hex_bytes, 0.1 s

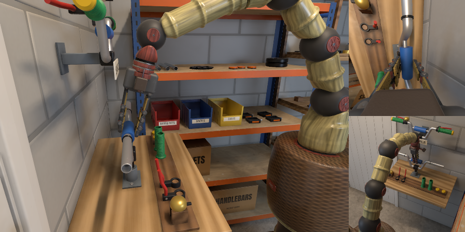R -140 243 616, -28 96 -5, -94 -28 -18, 36. Base. Camera 435, 0 32 95, 100 0 0

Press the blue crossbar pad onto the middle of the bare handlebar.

7FE7EC849800800800C99800800800
